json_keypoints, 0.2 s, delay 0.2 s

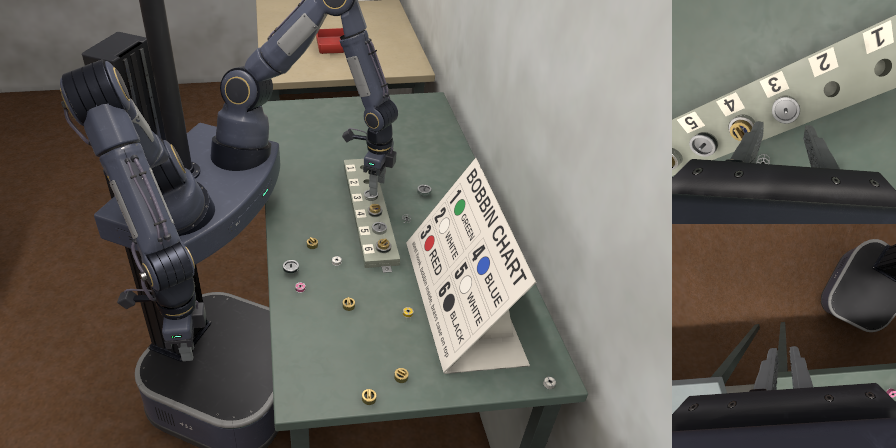R 307 -481 163, 0 0 -100, -50 86 0, 15. L 407 276 72, 0 0 -100, -3 100 0, 51. Base. Camera 890 -1094 1155, -31 70 -65, 91 41 0
{"right": {"points": [307.6, -481.3, 283.1, 316.1, -496.1, 163.1, 298.5, -466.0, 163.2]}, "left": {"points": [406.9, 275.3, 192.0, 406.0, 311.4, 72.2, 407.9, 240.3, 71.9]}, "base": [0.0, 0.0, 0.000]}

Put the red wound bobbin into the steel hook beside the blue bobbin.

{"right": {"points": [308.2, -481.2, 283.0, 316.7, -496.0, 163.0, 299.1, -465.8, 163.1]}, "left": {"points": [495.3, 271.5, 194.4, 501.8, 302.1, 74.5, 488.3, 242.4, 74.2]}, "base": [0.0, 0.1, 0.000]}
